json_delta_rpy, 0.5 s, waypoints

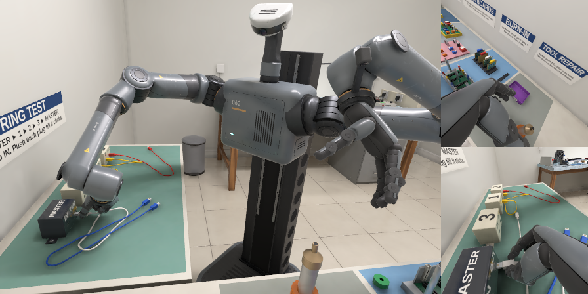R 579 -251 32, 41 -47 -78, -86 -47 -17, 1, tips 17 34 124, 25 58 125, 6 44 68, -13 41 60. L 392 374 321, 78 -12 -62, 18 -90 40, 96, tips 17 13 122, 29 -106 123, 6 -107 125, -18 -107 121. Base. Camera 828 446 506, -72 -59 -36, -65 76 5

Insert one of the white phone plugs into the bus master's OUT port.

{"right": {"position": {"x": 5.4, "y": -4.2, "z": -0.1}, "grip": 0.00, "thumb": {"thumb_x": 1.2, "thumb_y": 4.1, "thumb_z": -1.0}, "index": {"index_x": -0.1, "index_y": -4.0, "index_z": -1.2}, "middle": {"middle_x": 0.0, "middle_y": 0.0, "middle_z": 0.1}, "ring": {"ring_x": 0.1, "ring_y": 0.0, "ring_z": 0.1}}, "left": {"position": {"x": -0.1, "y": 0.0, "z": 0.0}}, "base": {"forward": -0.3, "left": 0.0, "turn_left": 0.0}}
